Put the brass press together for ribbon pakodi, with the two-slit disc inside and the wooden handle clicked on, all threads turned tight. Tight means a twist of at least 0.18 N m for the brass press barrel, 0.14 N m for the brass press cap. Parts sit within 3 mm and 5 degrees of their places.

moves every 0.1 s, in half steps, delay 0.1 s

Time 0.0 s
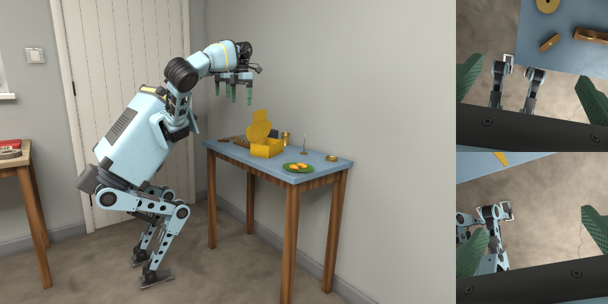C516 R515532552499600500553501415110e460501504 L492531662500600501552500415110e434512698

hold
R500498500 L500498500
R498490499e506498494 L498490499e497490498
R498482499e509492489 L498480499e495480497
R498474499e509480489 L498472499e494472494
R498468499e505472492 L498468499e494466494
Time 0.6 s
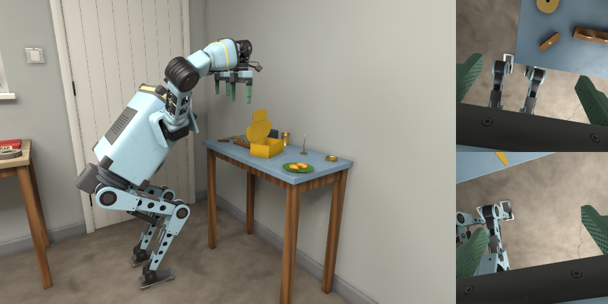C516 R514529552500600500553501415110e462499502 L492528662501600501552500415110e433508697

R498462499e504466493 L500460500e494462491
R500454500e505462496 L500454500501500498500e494458487
R500450500501500498500e504460498 L500450500e495456485
R500454500e502460497 L500454500e494458487
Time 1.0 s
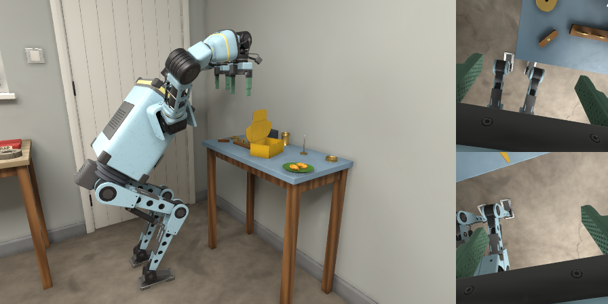C516 R514519552500600500553500415110e463490502 L491518662501600501552500415110e432499694

R500460500e502460497 L500460500e495460490
R502462501e503460499 L500464500e495462492
R502462501e503460499 L500462500e494460491
R500460500e501462498 L500460500e495460490
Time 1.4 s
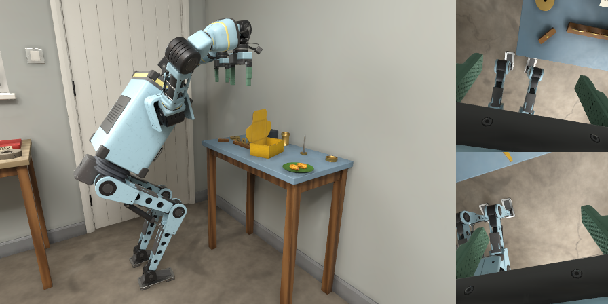C516 R514510552500600501553500415110e463481501 L491509662501600501552500415110e431490692

R500462500e501462498 L500462500e497462491
R500462500e500462500 L500462500e497462491
R500462500e500462500 L502462501e495460490
R500462500e503462499 L500462500e497460491
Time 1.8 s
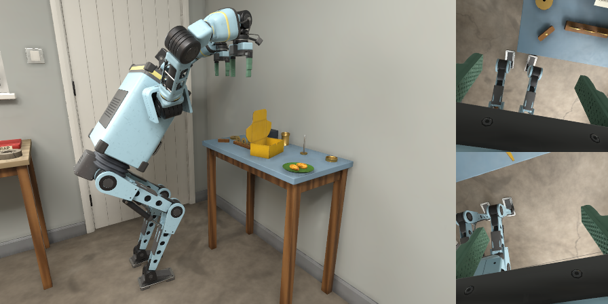C516 R514501552500600501553500415110e463473501 L491500662501600501552500415110e430481690

R500460500e503462499 L500458500e497460491
R500460500e502462501 L500460500e497460491
R500462500e500462500 L500462500e495462492
R500460500e500460500 L500460500e497460491
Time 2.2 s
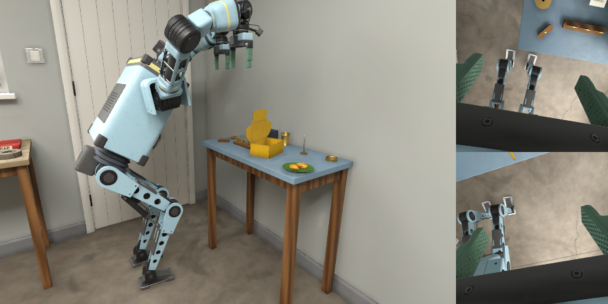C516 R514492552500600501553500415110e463464501 L491491662501600501552500415110e429473688

R500458500e501458503 L500456500e496458488
R500460500e502462501 L500460500e497460491
R500460500e502462501 L500460500e497460491
R500458500e500460500 L502458501e495458490
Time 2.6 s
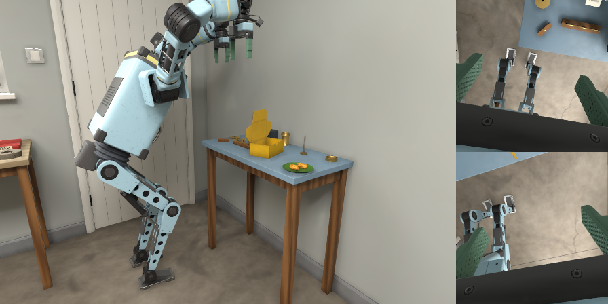C516 R514483552500600501553500415110e464456501 L491482662501600501552500415110e428463685

R500458500e500458500 L500458500e497458491
R500456500e500456500 L498456499e497458491
R500456500e497456501 L500454500e495456490
R500458500e498456499 L500456500e495456490
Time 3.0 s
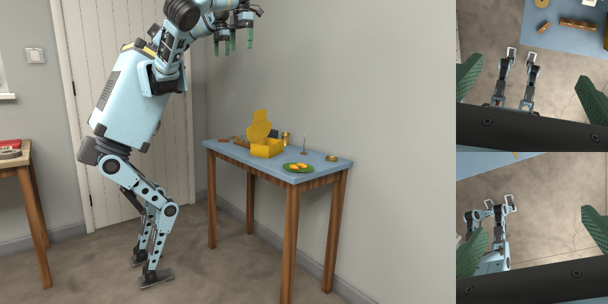C516 R514473552500600501553500415110e463446501 L491472662501600501552500415110e427454683

R500458500e498456499 L500458500e495458490
R500458500e498456499 L500458500e496458488
R500458500e498454499 L500458500e495458485
R500462500e498456499 L502464501e495460490
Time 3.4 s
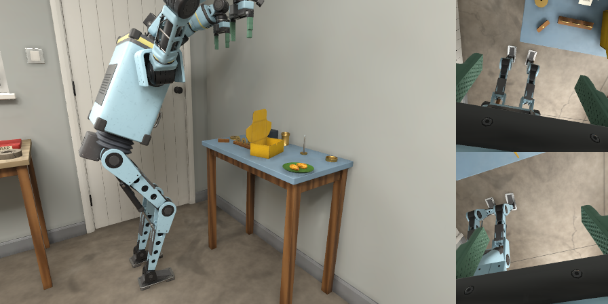C516 R514464552500600501553500415110e463436501 L491462662501600501552500415110e426444680

R502470501e499458497 L502472501e494464494
R503480502e502466497 L502480501e494470494
R503490502499500502500e503480499 L503490502e497482493
R502498501e506494502 L503500502499500502500
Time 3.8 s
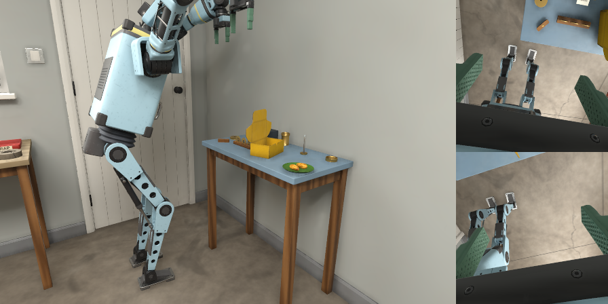C516 R514458552500600500553500415110e463428501 L492457662501600501552500415110e425438678

R502500501 L502502501
hold
hold
hold
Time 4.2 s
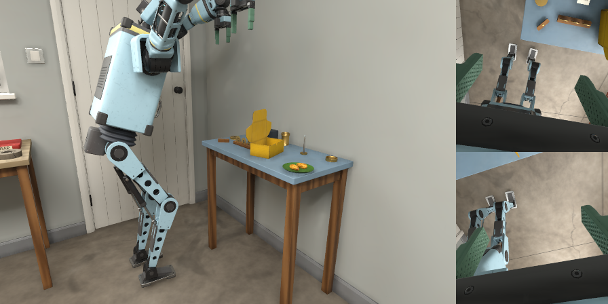C516 R515458552499600500553500415110e464428501 L492457662500600500552500415110e426438678

hold
B502497500
B505492500
B509486500
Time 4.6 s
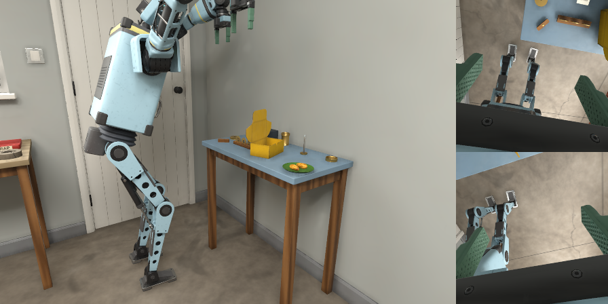C516 R515458552500600500553500415110e466428500 L492457662500600500552500415110e427438677

B513479500
B516474500
B518470500
B520468500
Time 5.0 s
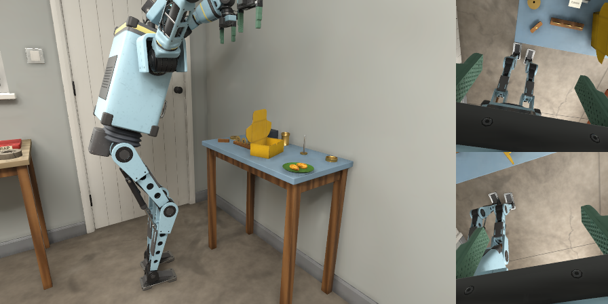C516 R526458547500600500553500415110e477428494 L503457657500600500552500415110e439438672

B521467500
B521467500
B520468500
B518471500
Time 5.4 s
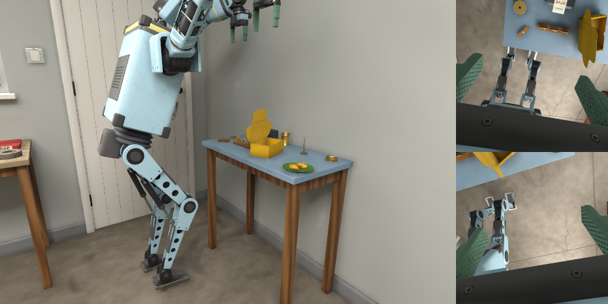C516 R540458540499600500553500415110e489428489 L517457650500600500552500415110e450438666

B515475500
B512480500
B509486500
B505493500
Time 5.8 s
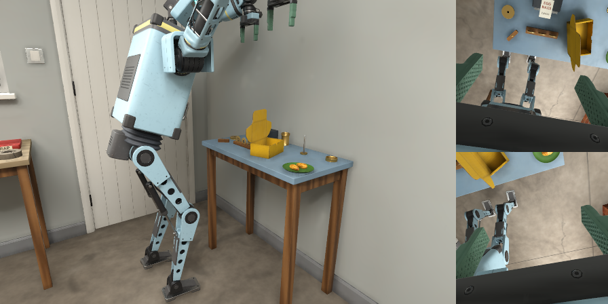C516 R552458533499600500553501415110e501428483 L529457644500600501552500415110e462438660

hold
hold
hold
hold
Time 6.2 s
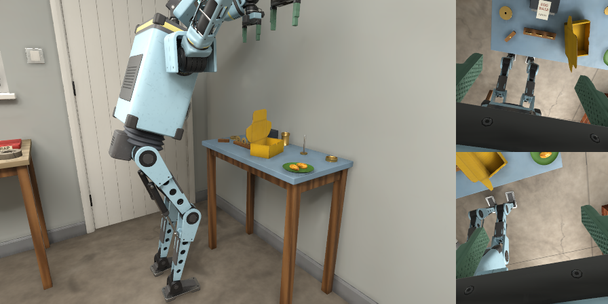C516 R553458533500600500553500415110e503428482 L530457643500600500552500415110e464438659

L504500498
hold
hold
hold
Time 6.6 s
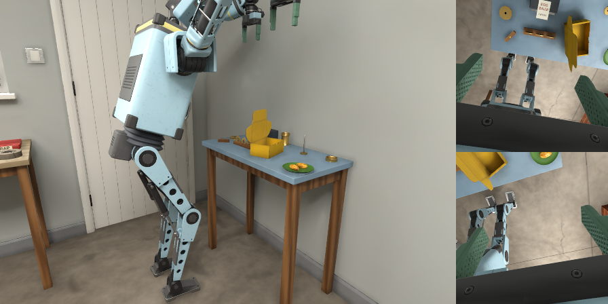C516 R554458533499600500553500415110e503428482 L531457643500600500552500415110e464438659

R503514495 L500500500
R511534490
R520564480
R527588472
